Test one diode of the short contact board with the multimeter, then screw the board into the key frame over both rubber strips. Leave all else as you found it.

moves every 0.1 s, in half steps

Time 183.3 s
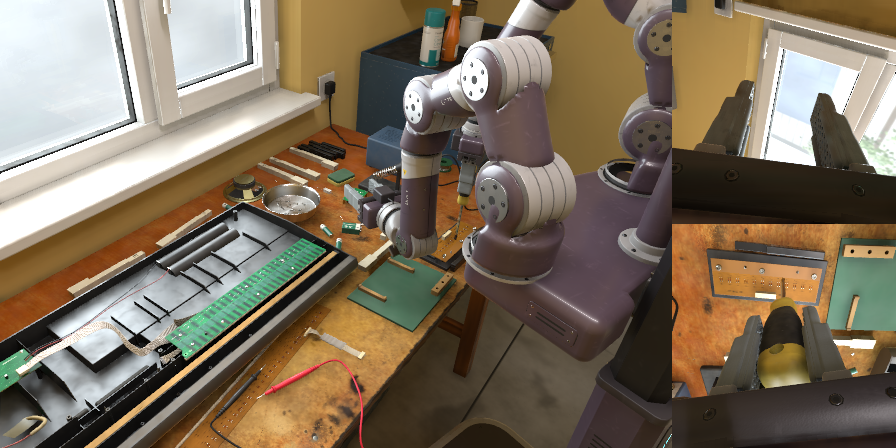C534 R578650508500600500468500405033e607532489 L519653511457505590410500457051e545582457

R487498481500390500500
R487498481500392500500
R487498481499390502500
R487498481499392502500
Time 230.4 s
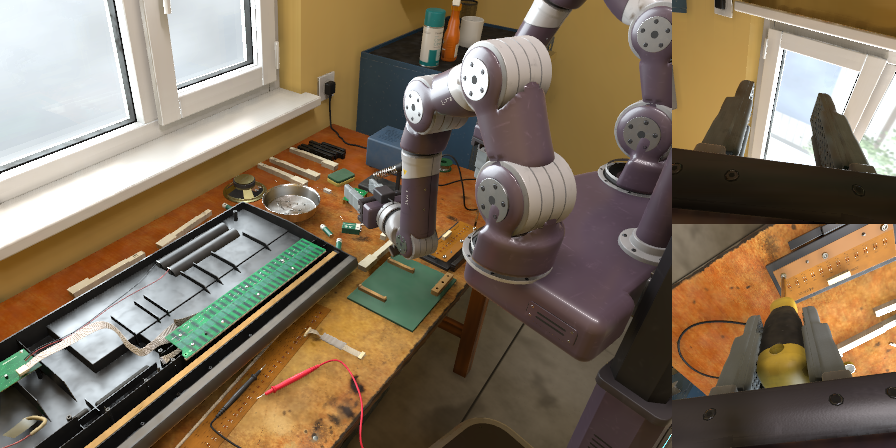C534 R595654527500600500425500434033e615535501 L519653511457505590410500457051e545582457

R503498499500384500500
R503498499500386500500
R503498499500386500500
R503498499502384501500
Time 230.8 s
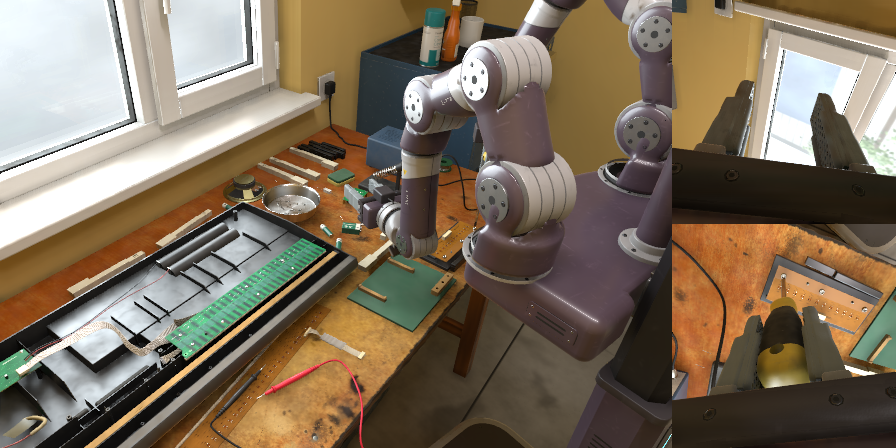C534 R595654528500600500498500400033e615535501 L519653511457505590410500457051e545582457

R503498499502384501500
R501498498500386500500
R501498498500386500500
R501498498500384500500
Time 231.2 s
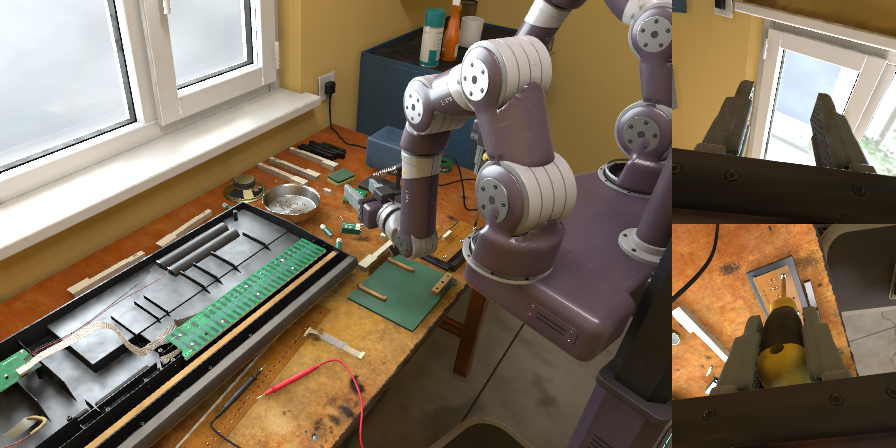C534 R595654528500600500573500431033e615535501 L519653511457505590410500457051e545582457

R501500498500390500500
R500504500500420500500
R500508500502454501500
R501508498501480503500
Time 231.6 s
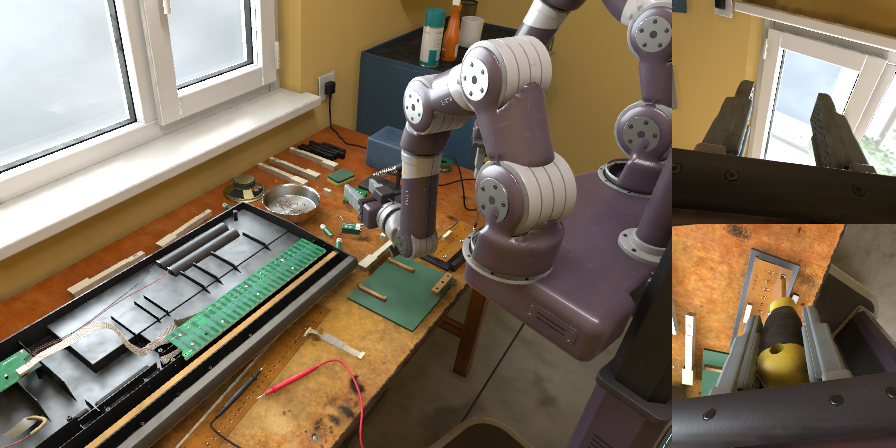C534 R595655528500600500599500484033e615536502 L519653511457505590410500457051e545582457

R501506498
R501504498500500500500
hold
hold
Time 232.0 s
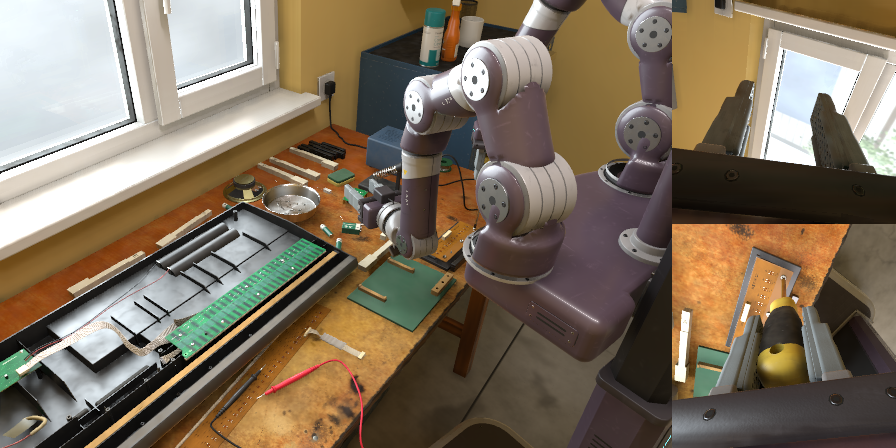C534 R595655528500600500599500487033e615536502 L519653511457505590410500457051e545582457

hold
R503504499500544500500
R502506496500590500500
R502506496500610500500
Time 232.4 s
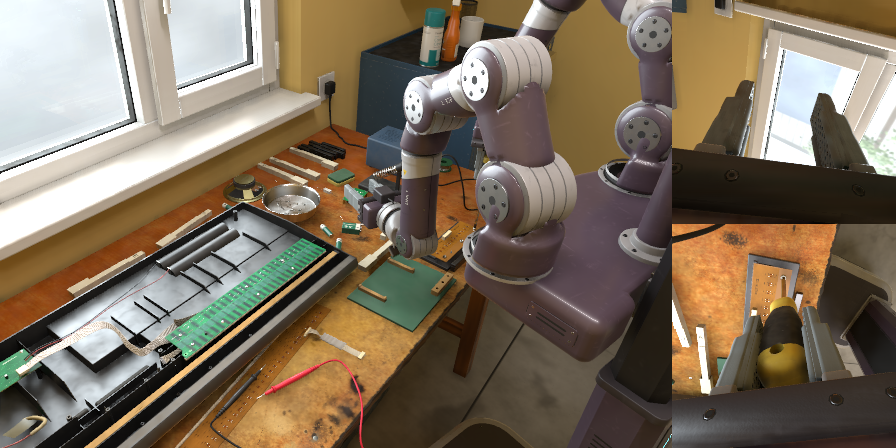C534 R595655528500600500591500458032e615536502 L519653511457505590410500457051e545582457

R502506496500612500500
R501506498500612500500
R501506498500612500500
R501506498500612500500
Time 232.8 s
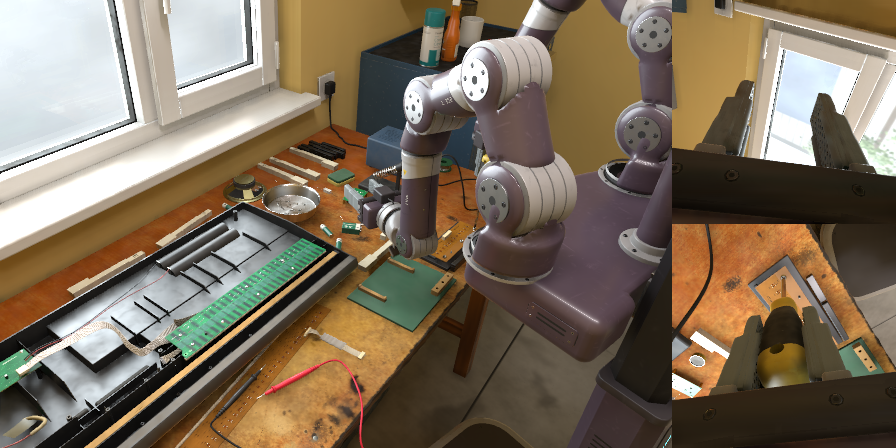C534 R595655527500600500534500406032e614536502 L519653511457505590410500457051e545582457

R501506498500614500500
R501506498500612500500
R501506498500612500500
R501506498502612501500
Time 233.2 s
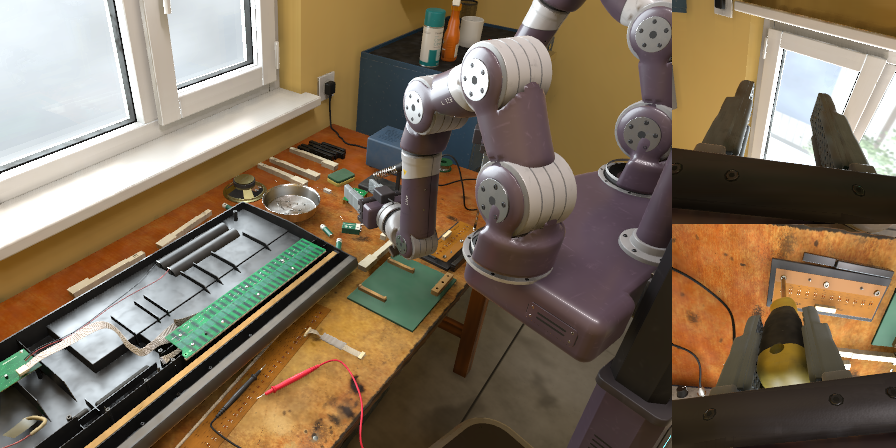C534 R595655527500600500457500410032e614536502 L519653511457505590410500457051e545582457

R500506500502614501500
R500506500500612500500
R500506500500612500500
R500506500502612501500
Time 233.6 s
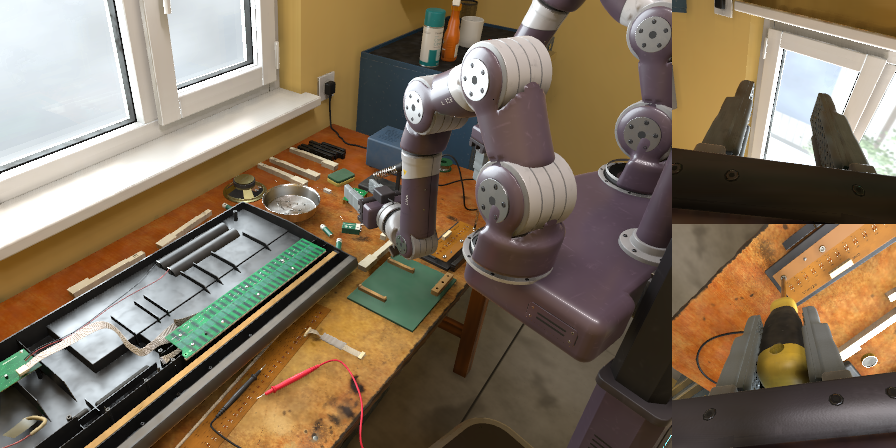C534 R595655527500600500405500468032e614536502 L519653511457505590410500457051e545582457

R500506500502614501500
R502506501502612501500
R502506501500612500500
R502506501500612500500
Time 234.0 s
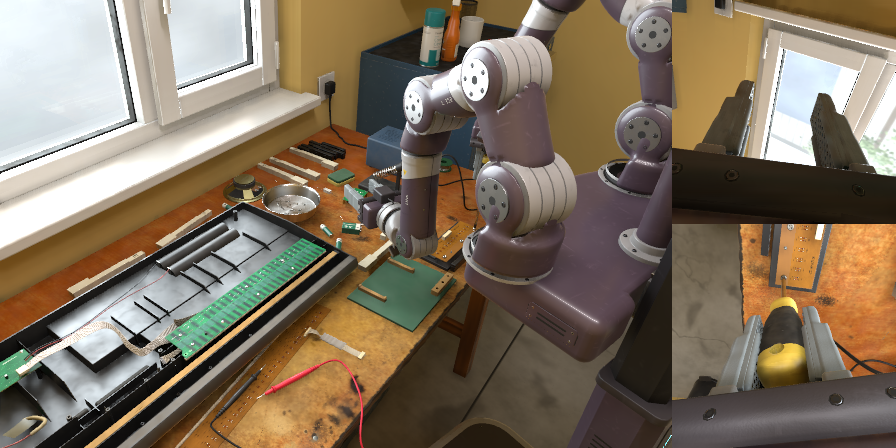C534 R595655528500600500411500546032e614536502 L519653511457505590410500457051e545582457

R503506499502614501500
R503506499502612501500
R503506499500612500500
R502506501500612500500
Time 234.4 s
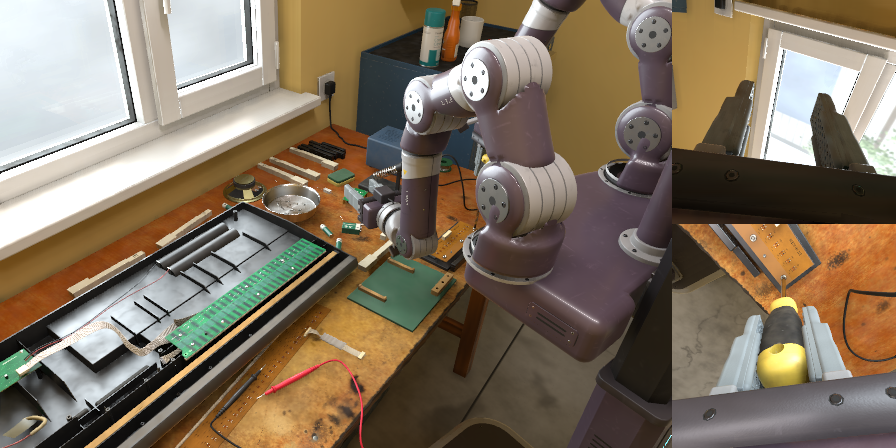C534 R595655528500600500471500596032e614536502 L519653511457505590410500457051e545582457

R503504499501604498500
R503496499
R501488498500500500500
R501488498500444500500
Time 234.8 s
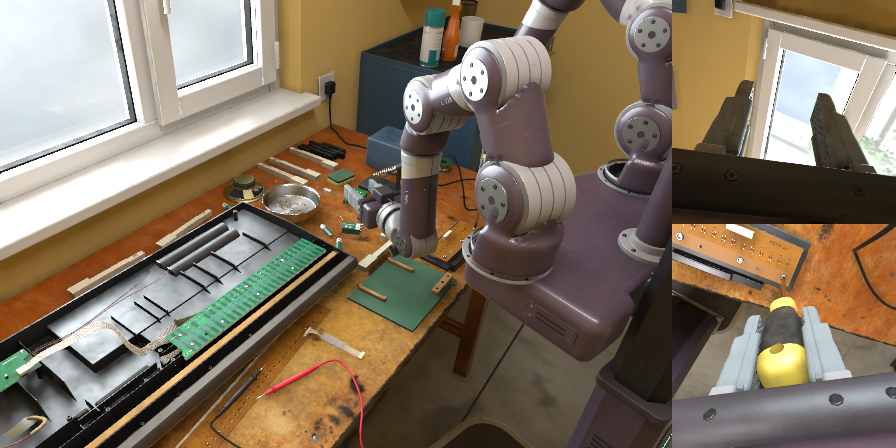C534 R595655528500600500511500599032e615536502 L519653511457505590410500457051e545582457

R502492496502406501500
R502496496500388500500
R499498497500386500500
R499500497500386500500
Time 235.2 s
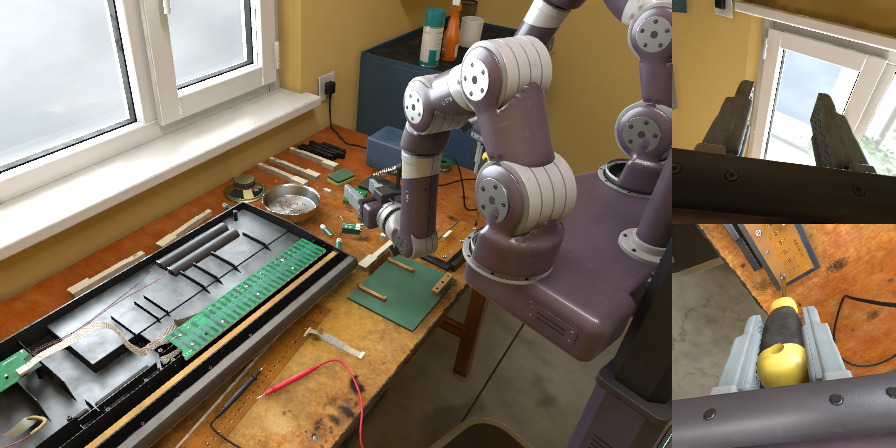C534 R595654528500600500441500581032e615535501 L519653511457505590410500457051e545582457

R501498498500386500500
R502498496500384500500
R502498496500384500500
R502498496500386500500
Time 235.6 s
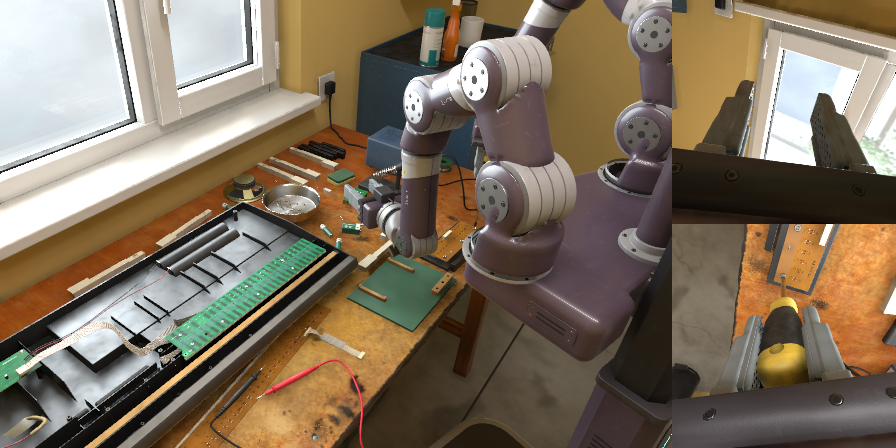C534 R595654527500600500401500511032e615535501 L519653511457505590410500457051e545582457

R501498498500386500500
R501498498500386500500
R501498498500384500500
R503498497500384500500
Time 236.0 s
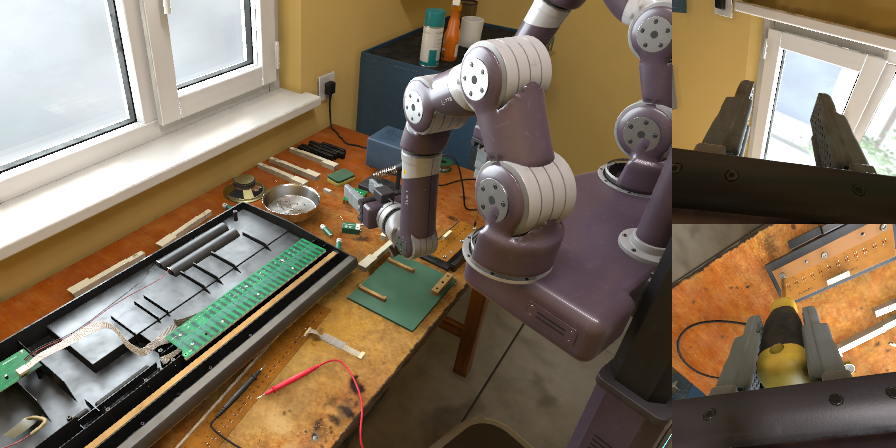C534 R595654527500600500425500434032e615535501 L519653511457505590410500457051e545582457

R503498497500386500500
R503498499500386500500
R503498499500384500500
R503498499500386500500
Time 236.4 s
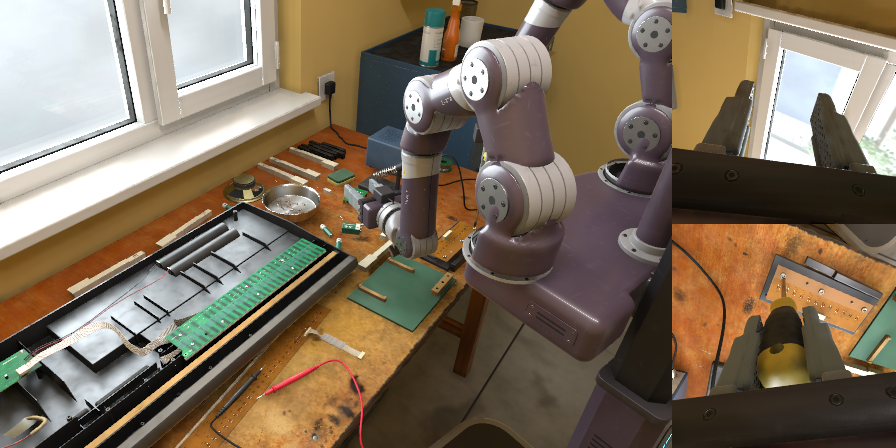C534 R595654527500600500498500400032e615535501 L519653511457505590410500457051e545582457

R501498498502386501500
R500498500502384501500
R501498498500384500500
R503498499500386500500
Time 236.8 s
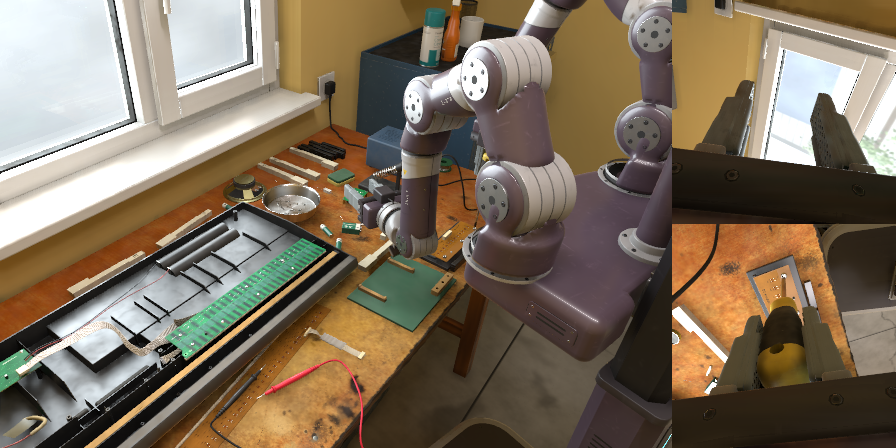C534 R595654528500600500573500431032e615535501 L519653511457505590410500457051e545582457

R500500500500392500500
R500504500502420501500
R501510498502452501500
R501510498500480500500
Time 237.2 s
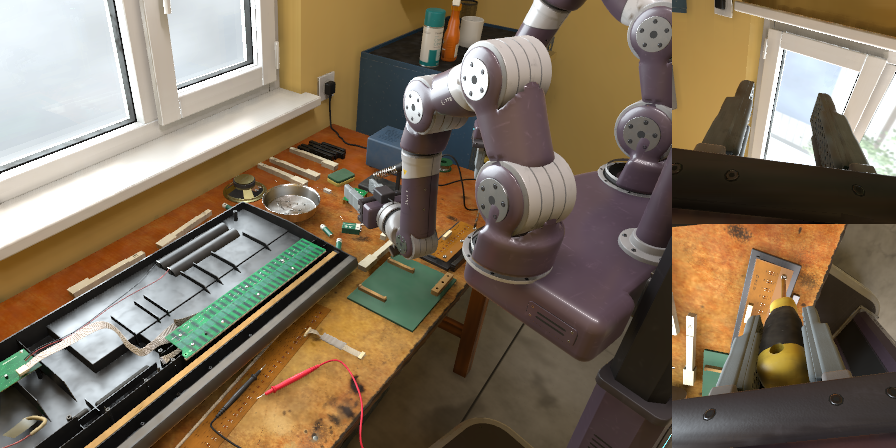C534 R595655528500600500599500484032e615536502 L519653511457505590410500457051e545582457

R501506498500494500500
hold
R501506498
hold
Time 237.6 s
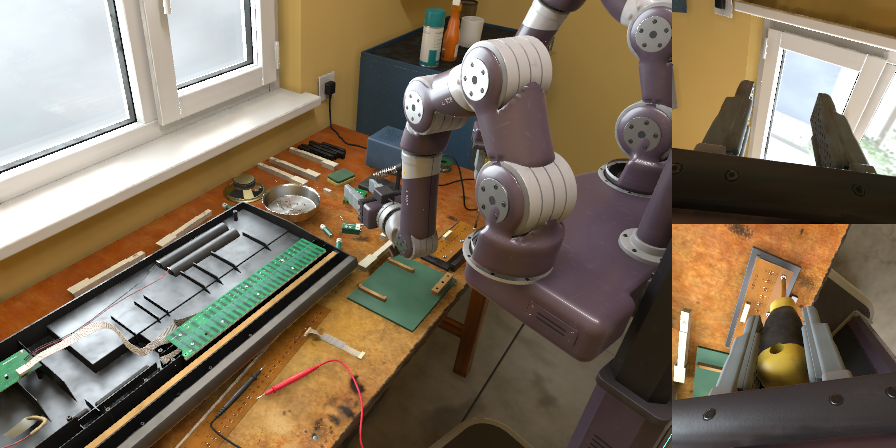C534 R595655528500600500599500487032e614536502 L519653511457505590410500457051e545582457

hold
R501506498499544502500
R501506498499590502500
R501506498500610500500
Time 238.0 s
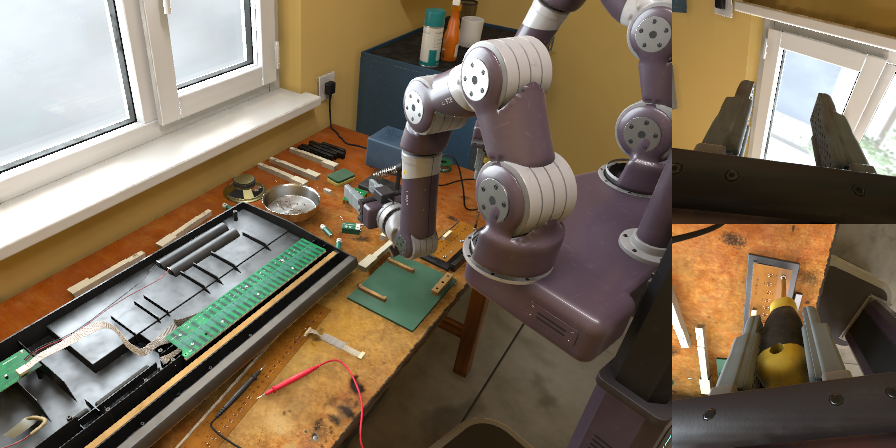C534 R595655528500600500591500458032e615536502 L519653511457505590410500457051e545582457

R499506497502612501500
R499506497502612501500
R501506498501612503500
R501506498499612502500
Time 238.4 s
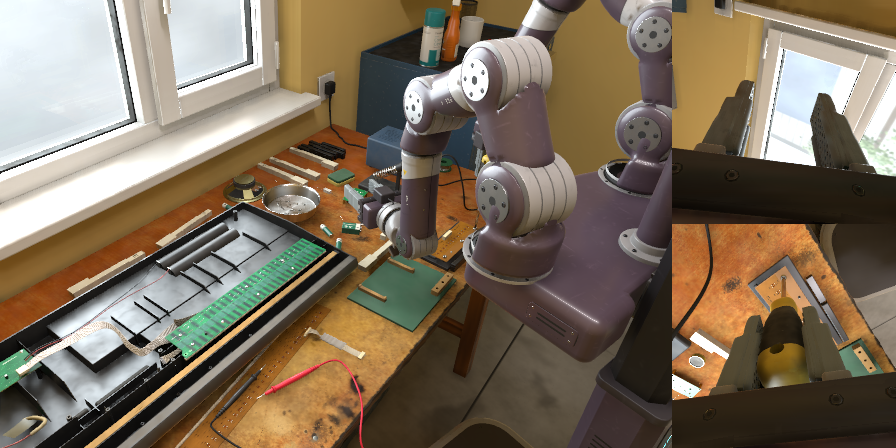C534 R595655527501600500534500406032e614536502 L519653511457505590410500457051e545582457

R498506499499614502500
R498506499500614500500
R499506497502612501500
R499506497501612503500
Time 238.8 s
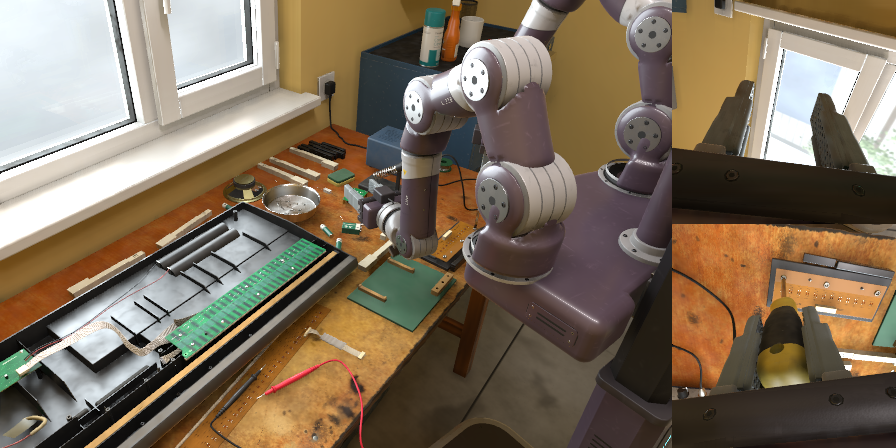C534 R595655527501600500456500410032e614536502 L519653511457505590410500457051e545582457

R500506500501612503500
R499506502499612502500
R498506499502614501500
R498506499502614501500
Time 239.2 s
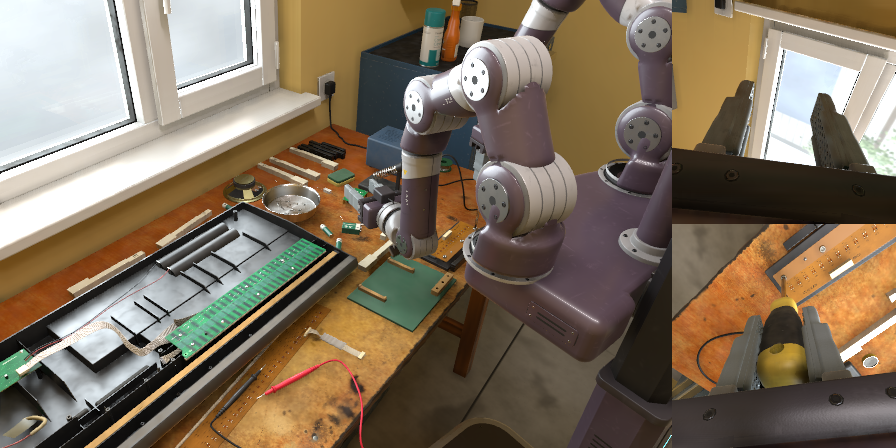C534 R595655527501600500405501469032e614536502 L519653511457505590410500457051e545582457

R500506500502612501500
R500506500501612503500
R500506500501612503500
R500506500501612503500
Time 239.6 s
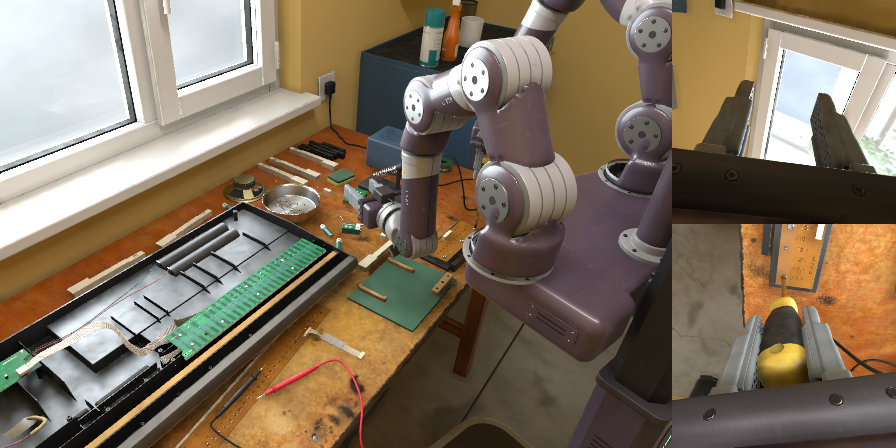C534 R595655527500600500411500546032e614536502 L519653511457505590410500457051e545582457

R500506500502612501500
R500506500502614501500
R502506501502614501500
R502506501501612503500
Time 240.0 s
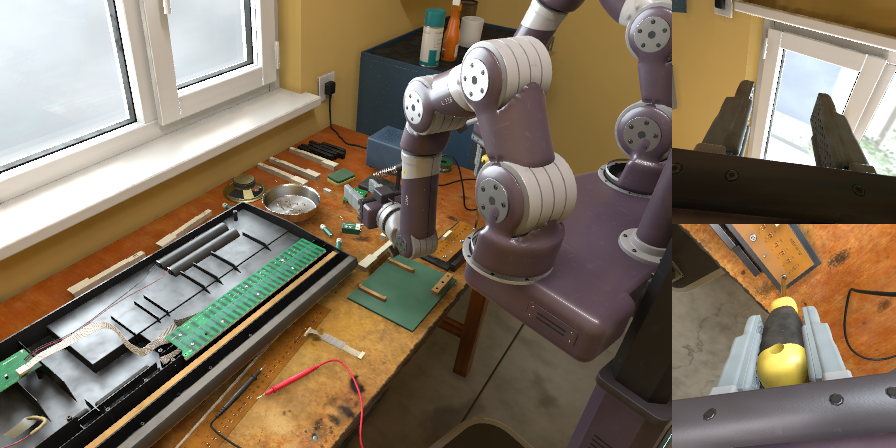C534 R595655528501600500471500596032e614536502 L519653511457505590410500457051e545582457

R502504501502602501500
R500496500
R500488500502502501500
R501488498502444501500
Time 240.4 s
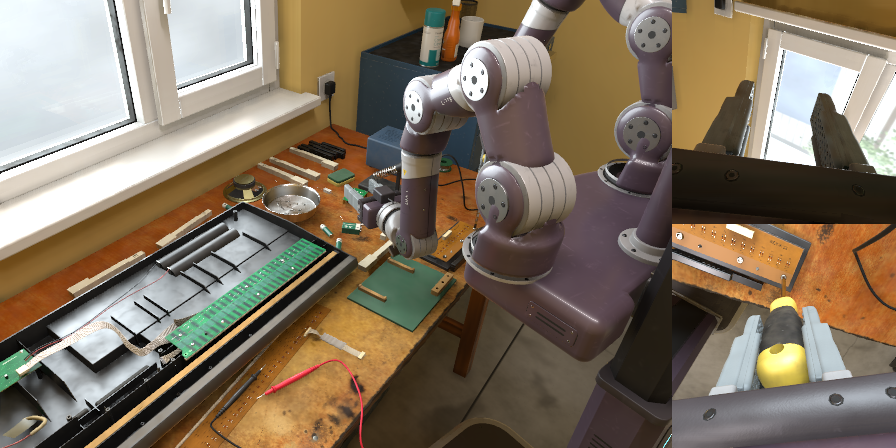C534 R595655528500600500511500599032e615536502 L519653511457505590410500457051e545582457

R502492496500406500500
R500496496500390500500
R499498497500386500500
R501498498500384500500
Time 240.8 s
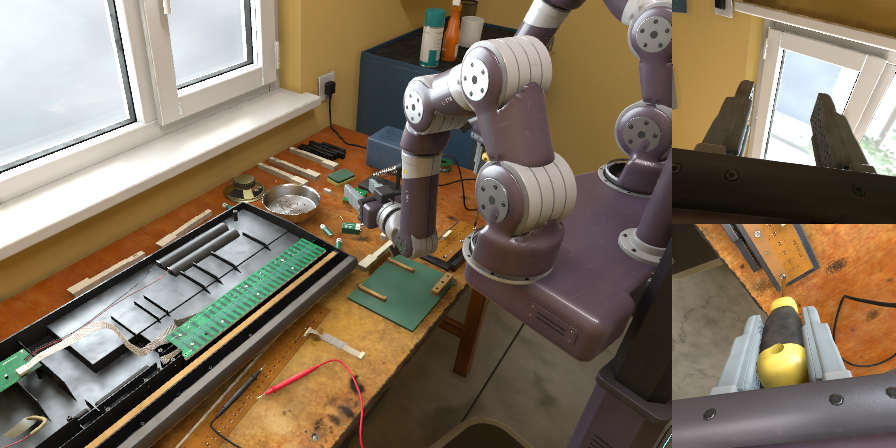C534 R595654528500600501441499581032e615535501 L519653511457505590410500457051e545582457

R502498496498386499500
R502498496500386500500
R502500496500386500500
R501498498500384500500
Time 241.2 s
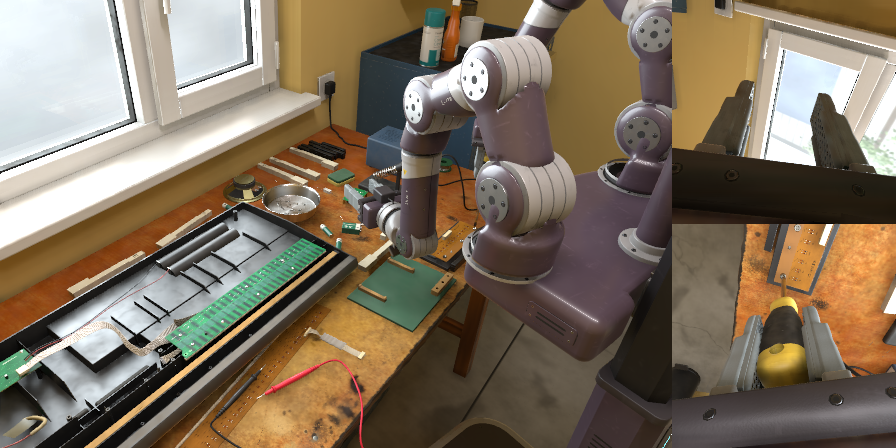C534 R595654527500600500401500511032e615535501 L519653511457505590410500457051e545582457

R501498498500384500500
R501498498500386500500
R503498497500386500500
R503498497500386500500
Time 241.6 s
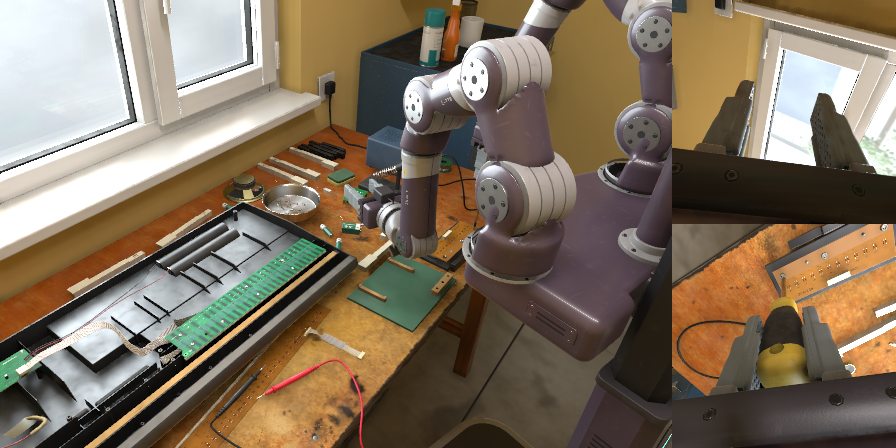C534 R595654527500600500425500434032e615535501 L519653511457505590410500457051e545582457

R503498499500384500500
R501498498500384500500
R501498498500384500500
R503498499502386501500
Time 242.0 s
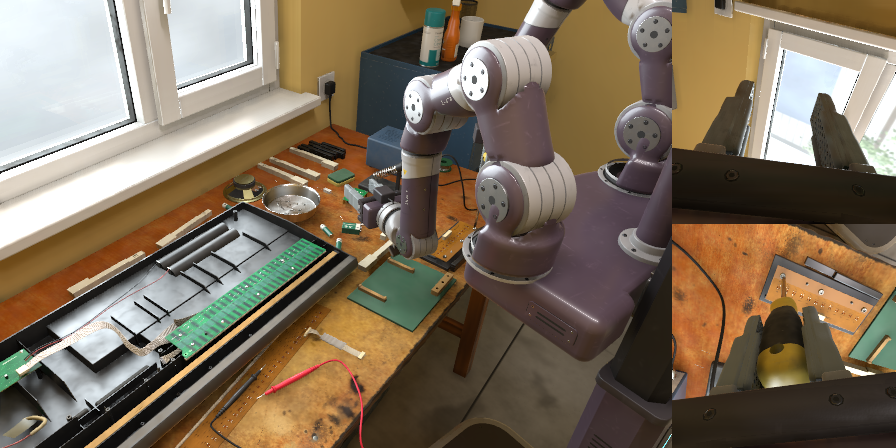C534 R595654527500600500499500400032e615535501 L519653511457505590410500457051e545582457

R503498499502386501500
R503498499500384500500
R501498498500386500500
R500498500500386500500
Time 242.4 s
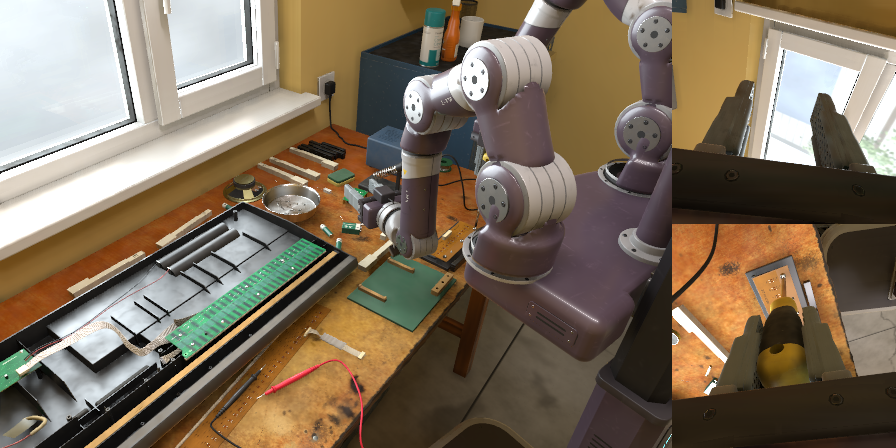C534 R595654528500600500573500431032e615535501 L519653511457505590410500457051e545582457

R500500500502390501500
R500504500502418501500
R501510498500454500500
R501510498500480500500
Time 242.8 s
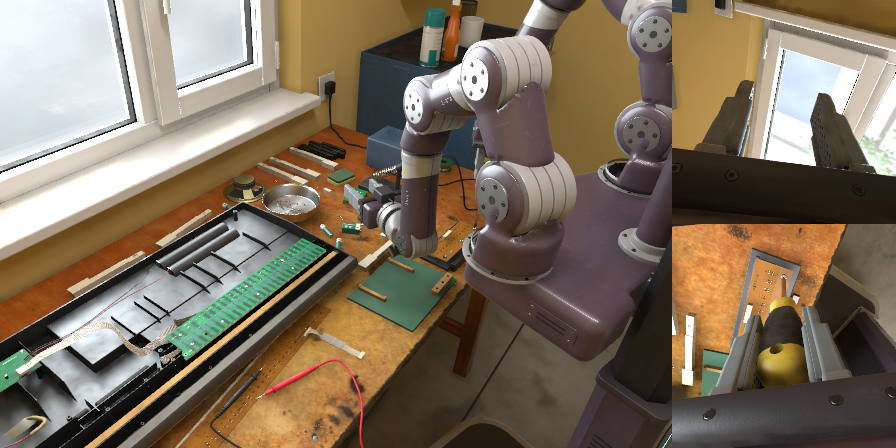C534 R595655528500600500599500484032e615536502 L519653511457505590410500457051e545582457

R501506498
hold
hold
R501506498500546500500
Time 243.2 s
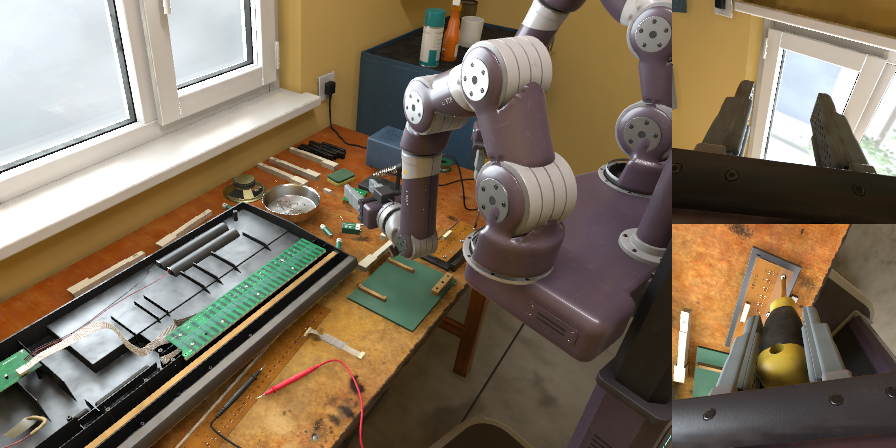C534 R595655528500600500599500487032e614536502 L519653511457505590410500457051e545582457

R501506498500590500500
R501506498500610500500
R501506498499612502500
R502506496502612501500
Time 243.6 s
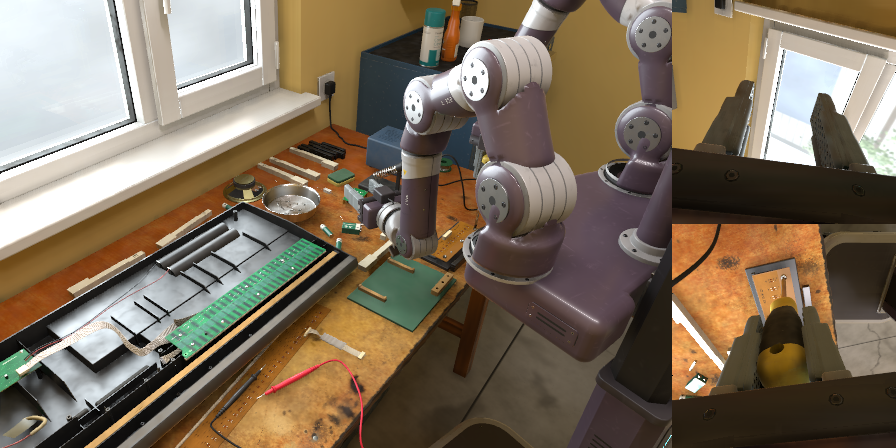C534 R595655528500600500568500426032e614536502 L519653511457505590410500457051e545582457

R500506496502612501500
R499506497500612500500
R500506500499614502500
R501506498499614502500
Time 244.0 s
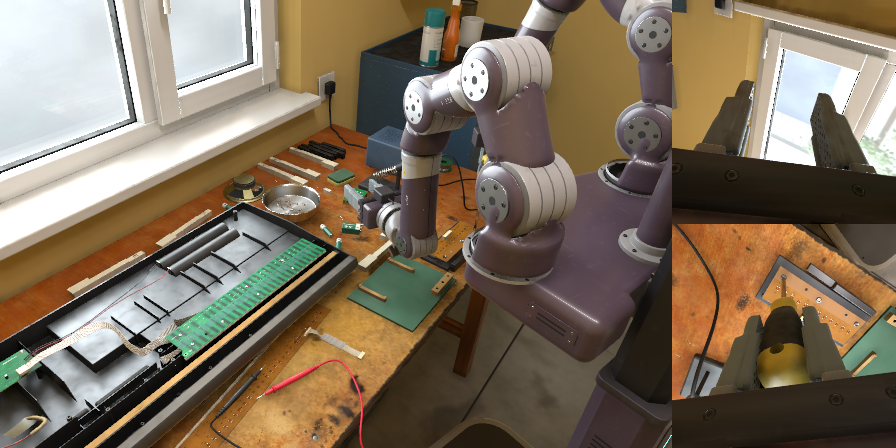C534 R595656527501600500495500400032e614536502 L519653511457505590410500457051e545582457

R499506497501612503500
R499506497502612501500
R498506499499612502500
R500506500499612502500
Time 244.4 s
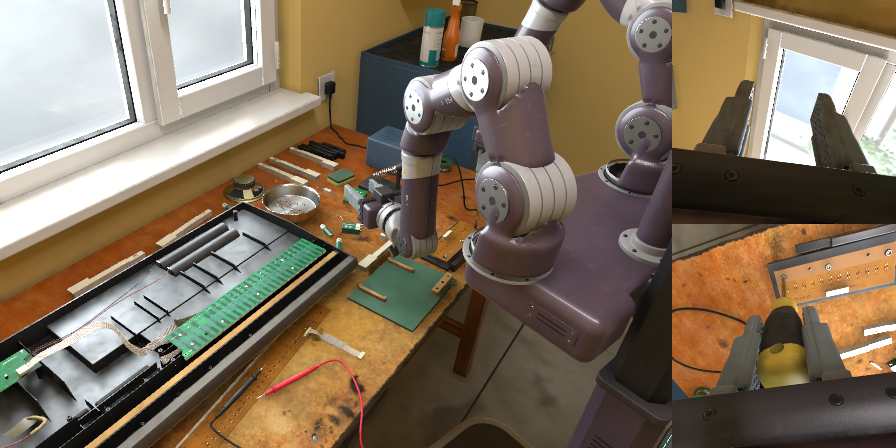C534 R595656527501600500425501434032e614536502 L519653511457505590410500457051e545582457

R500506500499612502500
R500506500501612503500
R498506499502614501500
R500506500502614501500
